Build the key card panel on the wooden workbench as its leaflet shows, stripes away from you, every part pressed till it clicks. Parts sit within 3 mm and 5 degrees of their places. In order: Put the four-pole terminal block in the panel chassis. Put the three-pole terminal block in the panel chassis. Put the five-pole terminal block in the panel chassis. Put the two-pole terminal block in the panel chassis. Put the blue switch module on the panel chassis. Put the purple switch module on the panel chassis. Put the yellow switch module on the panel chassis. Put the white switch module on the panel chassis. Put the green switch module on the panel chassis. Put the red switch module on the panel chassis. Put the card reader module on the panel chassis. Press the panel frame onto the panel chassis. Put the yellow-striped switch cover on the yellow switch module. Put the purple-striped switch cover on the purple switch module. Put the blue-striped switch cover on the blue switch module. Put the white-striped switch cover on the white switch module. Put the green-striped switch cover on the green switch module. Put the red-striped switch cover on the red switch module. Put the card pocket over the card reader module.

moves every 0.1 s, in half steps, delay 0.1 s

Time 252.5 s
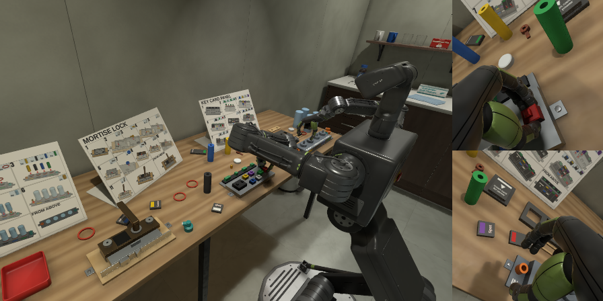C531 R613638536500600500428500570050t515514624i524580626m506580625r490540566l479539560e708595526 L560671501503600506572502431016t515469623i524438625m507438623r490457556l478458551e522597435

L498500498498500498500
hold
L500502498500500500500
hold
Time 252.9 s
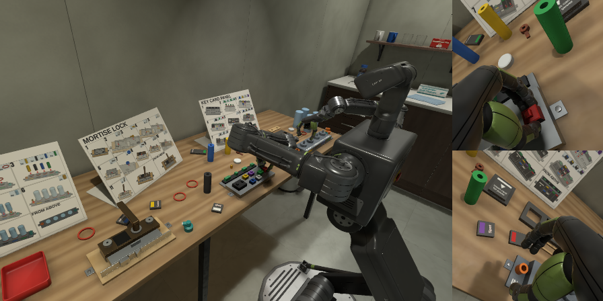C531 R613638537500600500428500570050t515514624i524580626m506580625r490540566l479539560e708595526 L560670501504600505572501431017t515470623i524438625m507438624r490457556l478458551e521597434

hold
L500502498
L499500496
L499496494
L499496496
L499496496
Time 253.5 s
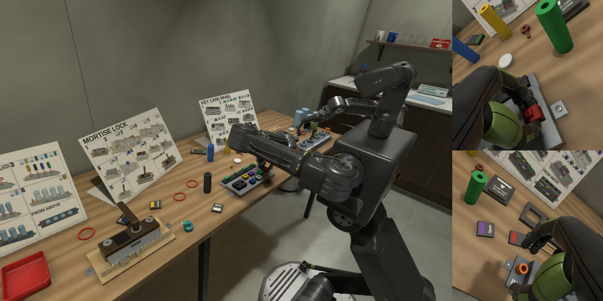C531 R613638537500600500428500570050t515514624i524580626m506580625r490540566l479539560e708595526 L560670501504600505572501431017t516469623i524438625m507437624r490457556l478458551e521597434

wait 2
R491502514t500488500i500512500m500512500 Lt500491498i499505499m499504499
R480508535t500477500i500523500m500524500 Lt499500500i500501500m500501500
R471514557t500477499m500523500 Lt500502500i500498500m500498500
R462516573t500486498 Lt500503500i500497500m500497500
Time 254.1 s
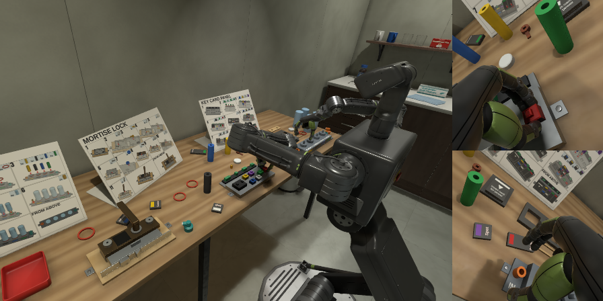C531 R610640542500600500428500569085t515497625i524598626m507597626r490540566l479539560e704593529 L560670501504600505572501431019t515471624i524436625m507436625r490457556l478458551e521597434

R457518580i500504499
R456518584
R456518584502502502500i500503499e446482525 Lt500501500i500498500m500499500r500502503l500501504
R456520586e440482524 L502494498t500502500m500498500r501503504l500501503
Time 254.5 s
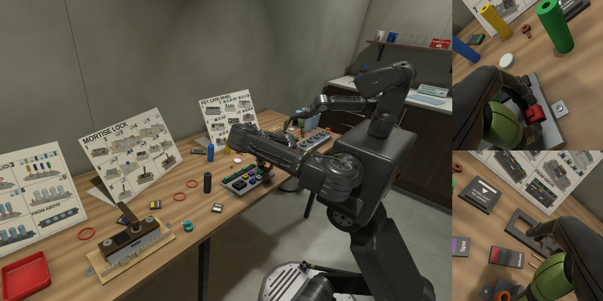C531 R601644561500600499428501570096t515489623i524605625m507605625r490540566l479539560e693590534 L560670501504600505572501431024t515473624i524434625m507434625r490457556l478458551e521597434

R456520586e435488523 L502482498t500502501r500502506l501502505
R456522584e433498522 L499468496l500500503
R456524584e427502521 L488454490r500500503l500499503
R459528582e428504517 L475452478498500500500r500500502l500500502
